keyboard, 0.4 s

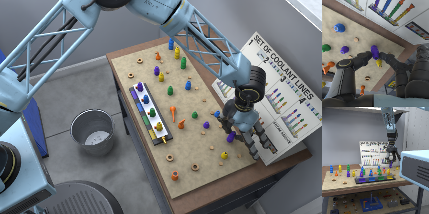R 269 876 472, 4 100 -3, 73 -5 -69, 16, tips 0 -20 175, 30 114 165, 0 19 178, -30 113 167. Base. Camera 957, 0 83 56, 100 0 0

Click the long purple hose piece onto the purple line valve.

> a38 r49 w24 q3 x15 index 0 -9 6 ring 0 -3 2
